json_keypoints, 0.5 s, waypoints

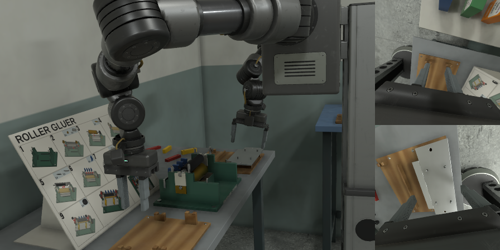R 274 -408 88, 17 -2 -98, -98 7 -17, 110. L 390 399 162, 0 0 -100, 100 -9 0, 38. Base. Camera -8 1212 527, 30 -93 -21, -95 -29 -7
{"right": {"points": [253.2, -405.6, 206.4, 337.6, -412.8, 99.4, 210.0, -403.1, 76.9]}, "left": {"points": [389.6, 398.5, 282.3, 418.7, 396.6, 162.4, 360.7, 401.6, 162.3]}, "base": [0.0, 0.0, 0.000]}

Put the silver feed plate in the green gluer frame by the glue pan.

{"right": {"points": [265.8, -405.8, 151.2, 350.0, -413.0, 44.0, 222.4, -402.0, 21.9]}, "left": {"points": [389.9, 398.8, 282.1, 418.9, 396.9, 162.1, 361.0, 401.9, 162.1]}}
